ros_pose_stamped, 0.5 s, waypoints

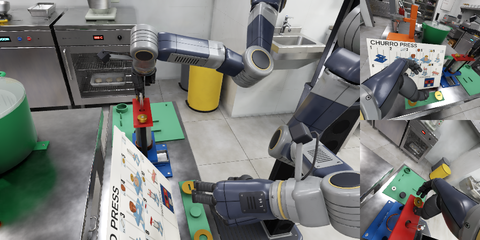R 528 -98 255, 1 0 -100, 2 -100 0, 33, tips 14 22 124, 23 70 125, 6 69 125, -10 41 57, -22 41 51. L 387 287 251, 7 -74 -67, -100 -9 0, 59, tips 15 -9 124, 23 -84 125, 6 -84 125, -10 -41 66, -21 -39 60. Base. Camera 532 580 643, -17 -79 -59, -98 18 4
right_pose: {position: {x: 0.5278, y: -0.0979, z: 0.2549}, orientation: {x: 1.000, y: 0.009, z: 0.003, w: 0.001}}
right_gripper: {position: 0.0326}
right_thumb: {thumb_x: 0.0138, thumb_y: 0.0223, thumb_z: 0.1244}
right_index: {index_x: 0.0233, index_y: 0.0704, index_z: 0.1251}
right_middle: {middle_x: 0.0055, middle_y: 0.0694, middle_z: 0.1246}
right_ring: {ring_x: -0.0101, ring_y: 0.0413, ring_z: 0.0567}
right_little: {little_x: -0.0220, little_y: 0.0413, little_z: 0.0514}
left_pose: {position: {x: 0.3870, y: 0.2867, z: 0.2512}, orientation: {x: 0.675, y: -0.614, z: 0.301, w: 0.275}}
left_gripper: {position: 0.0595}
left_thumb: {thumb_x: 0.0146, thumb_y: -0.0093, thumb_z: 0.1243}
left_index: {index_x: 0.0233, index_y: -0.0838, index_z: 0.1251}
left_middle: {middle_x: 0.0062, middle_y: -0.0837, middle_z: 0.1253}
left_ring: {ring_x: -0.0099, ring_y: -0.0406, ring_z: 0.0656}
left_little: {little_x: -0.0215, little_y: -0.0386, little_z: 0.0595}
base: {forward: 0.0000, left: 0.0000, turn_left: 0.000}

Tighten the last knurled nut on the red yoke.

right_pose: {position: {x: 0.5273, y: -0.0968, z: 0.2543}, orientation: {x: 0.881, y: 0.472, z: 0.001, w: -0.001}}
right_gripper: {position: 0.0368}
right_thumb: {thumb_x: 0.0153, thumb_y: 0.0203, thumb_z: 0.1246}
right_index: {index_x: 0.0233, index_y: 0.0721, index_z: 0.1252}
right_middle: {middle_x: 0.0067, middle_y: 0.0727, middle_z: 0.1257}
right_ring: {ring_x: -0.0100, ring_y: 0.0403, ring_z: 0.0636}
right_little: {little_x: -0.0215, little_y: 0.0394, little_z: 0.0584}
left_pose: {position: {x: 0.3864, y: 0.2869, z: 0.2512}, orientation: {x: 0.676, y: -0.614, z: 0.301, w: 0.274}}
left_gripper: {position: 0.0592}
left_thumb: {thumb_x: 0.0147, thumb_y: -0.0085, thumb_z: 0.1243}
left_index: {index_x: 0.0233, index_y: -0.0839, index_z: 0.1251}
left_middle: {middle_x: 0.0062, middle_y: -0.0845, middle_z: 0.1251}
left_ring: {ring_x: -0.0099, ring_y: -0.0407, ring_z: 0.0651}
left_little: {little_x: -0.0213, little_y: -0.0386, little_z: 0.0596}
